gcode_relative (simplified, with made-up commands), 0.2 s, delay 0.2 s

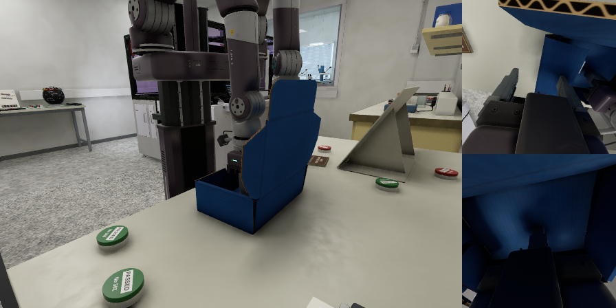R 399 -117 15, 0 0 -100, 27 -96 0, 0. L 366 44 109, -1 1 -100, 25 -97 -1, 80. Base. Camera 809 -464 283, -77 57 -28, 59 80 -2

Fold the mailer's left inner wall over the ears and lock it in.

T1 G91 G1 X0.0 Y0.0 Z0.0 A0.0 B0.0 C0.0 S0.3
T2 G91 G1 X1.6 Y-5.7 Z-10.8 A0.1 B0.0 C0.0 S80.3
